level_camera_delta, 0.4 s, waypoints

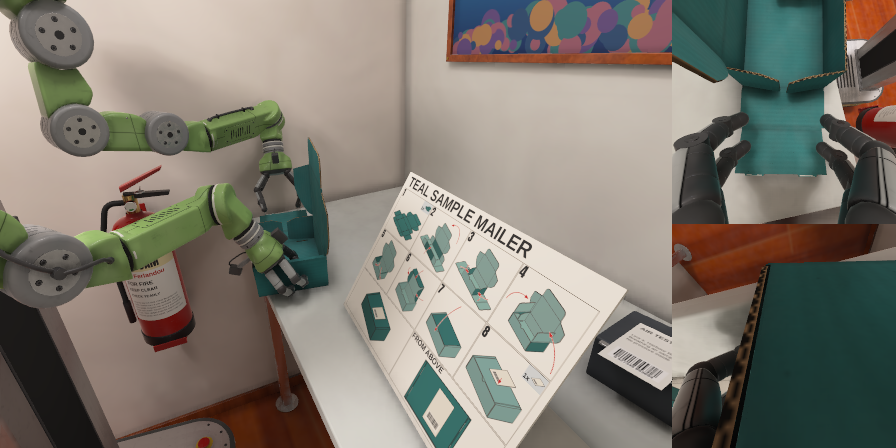R -110 475 726, 56 83 10, -18 0 98, 5, tips 18 -14 129, 18 7 126, -18 6 128, -18 -15 128. L -184 404 1027, 8 91 -40, -98 1 -18, 79, tips 19 48 146, 18 -47 146, -18 -48 147, -18 48 147. Base. Camera 490, -3 42 91, 100 7 0

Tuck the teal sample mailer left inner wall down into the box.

R500500500500500500503t500498500i500502500m500501500r500498500 L500500500500500500501t500500500i500500500m500500500r500500500 B500500500
